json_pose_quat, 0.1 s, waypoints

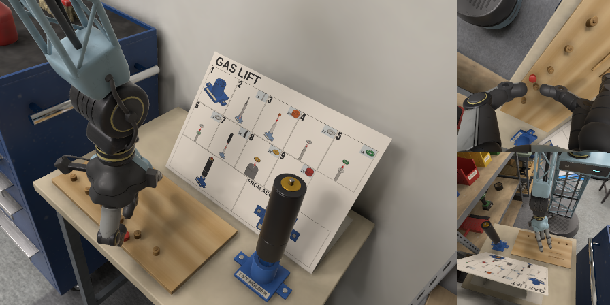R 625 -111 815, 0 0 -100, 78 63 0, 22, tips 0 -24 158, 30 125 156, 0 21 160, -30 125 156. Camera 414 -522 1393, 58 49 -65, 71 -69 11
{"arm": {"position": [0.625, -0.111, 0.815], "rotation": [0.001, -0.432, -0.902, -0.002], "gripper": 0.022, "thumb": [0.000, -0.024, 0.158], "index": [0.030, 0.125, 0.156], "middle": [0.000, 0.021, 0.160], "ring": [-0.030, 0.125, 0.156]}}

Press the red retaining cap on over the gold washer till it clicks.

{"arm": {"position": [0.625, -0.111, 0.808], "thumb": [0.000, -0.025, 0.157], "index": [0.030, 0.124, 0.156], "middle": [0.000, 0.022, 0.160], "ring": [-0.030, 0.126, 0.156]}}
